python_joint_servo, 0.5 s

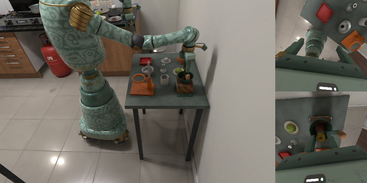R joints 58 6 35 57 108 131 -68, 561 -445 932, 2 -1 -100, -23 -97 1, 38. L joints 96 8 -89 108 127 -110 135, 347 -33 1056, 0 0 -100, 0 -100 0, 110. Torso joints 376. Base. Camera 44 -1177 1546, 20 72 -67, 94 -33 -8
right.servo_j([1.020, 0.113, 0.611, 0.998, 1.881, 2.283, -1.194])
right.gripper.move(0.038)
left.servo_j([1.676, 0.140, -1.556, 1.877, 2.214, -1.929, 2.363])
left.gripper.move(0.110)
torso.move(0.376)
base.move(0.000, 0.000, 0.000)

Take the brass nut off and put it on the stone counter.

right.servo_j([1.062, 0.055, 0.746, 1.004, 1.770, 2.223, -0.114])
